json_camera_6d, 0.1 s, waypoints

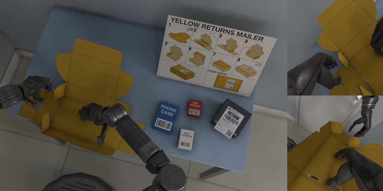R -207 111 1319, -1 31 95, -94 -33 11, 84, tips 15 0 125, 21 96 126, 4 101 125, -13 99 122, -28 99 105. L -412 -7 1297, 1 37 93, -44 84 -33, 36, tips 16 -21 124, 21 -72 125, 4 -73 125, -12 -73 122, -28 -75 110. Base. Camera 2082, 1 -32 -95
{"right": {"position": [-0.207, 0.111, 1.319], "rotation": [-0.351, 0.888, -0.297, -0.936, -0.334, 0.106], "gripper": 0.084, "thumb": [0.015, 0.000, 0.125], "index": [0.021, 0.096, 0.126], "middle": [0.004, 0.101, 0.125], "ring": [-0.013, 0.099, 0.122], "little": [-0.028, 0.099, 0.105]}, "left": {"position": [-0.412, -0.007, 1.297], "rotation": [0.900, 0.402, -0.169, -0.436, 0.839, -0.326], "gripper": 0.036, "thumb": [0.016, -0.021, 0.124], "index": [0.021, -0.072, 0.125], "middle": [0.004, -0.073, 0.125], "ring": [-0.012, -0.073, 0.122], "little": [-0.028, -0.075, 0.110]}, "base": [0.000, 0.000, 0.000]}

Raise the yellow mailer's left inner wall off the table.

{"right": {"position": [-0.205, 0.117, 1.328], "rotation": [-0.347, 0.887, -0.303, -0.938, -0.330, 0.106], "gripper": 0.084, "thumb": [0.016, -0.001, 0.125], "index": [0.021, 0.096, 0.126], "middle": [0.004, 0.102, 0.125], "ring": [-0.013, 0.099, 0.122], "little": [-0.028, 0.099, 0.105]}, "left": {"position": [-0.438, -0.022, 1.322], "rotation": [0.908, 0.391, -0.154, -0.420, 0.827, -0.375], "gripper": 0.036, "thumb": [0.015, -0.021, 0.124], "index": [0.021, -0.073, 0.126], "middle": [0.004, -0.072, 0.125], "ring": [-0.012, -0.073, 0.122], "little": [-0.027, -0.075, 0.110]}, "base": [0.000, 0.001, -0.001]}
